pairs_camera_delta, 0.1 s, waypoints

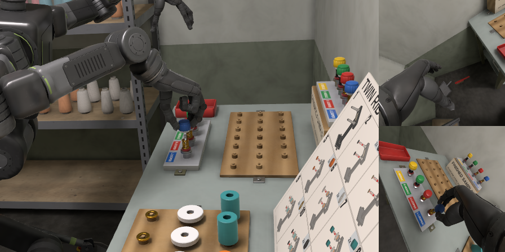R -13 -8 1074, 10 91 40, 89 -26 37, 20, tips 15 30 124, 24 65 125, 6 65 125, -10 42 56, -22 42 51. L -56 -314 1563, 7 92 39, -99 11 -8, 96, tips 15 12 123, 21 -106 124, 4 -106 125, -13 -107 122, -28 -104 102. Base. Camera 508, -7 -92 -39

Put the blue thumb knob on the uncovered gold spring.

R: position x=+0 y=+2 z=+1 rotation rx=+0.1 ry=+0.6 rz=+0.0 grip=-15 thumb thumb_x=+2 thumb_y=+15 thumb_z=-4 index index_x=-1 index_y=-9 index_z=-3 middle middle_x=+0 middle_y=-8 middle_z=-3 ring ring_x=+0 ring_y=+0 ring_z=+0 little little_x=+0 little_y=+0 little_z=+0 | L: position x=+0 y=+0 z=+0 rotation rx=+0.0 ry=+0.0 rz=-0.1 | base forward=+0 left=+0 turn_left=+0.0
